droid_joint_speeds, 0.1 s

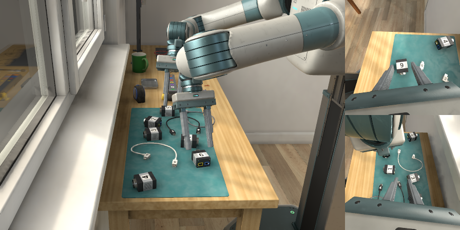R joints 63 33 -74 116 -110 70 -2, 536 -3 119, 9 49 -87, 98 -17 1, 32. L joints 83 23 -110 113 83 -100 17, 457 184 60, -12 49 -87, 97 24 0, 62. Torso joints 750. Base. Camera 606 1150 611, -6 -91 -42, -100 5 3

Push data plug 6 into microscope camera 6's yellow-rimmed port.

[0.00, 0.00, 0.00, 0.00, -0.01, 0.00, 0.01, 0.75, -0.05, -0.01, -0.03, -0.02, -0.05, 0.03, 0.01, 0.52, 0.000, 0.000, 0.000, 0.00]
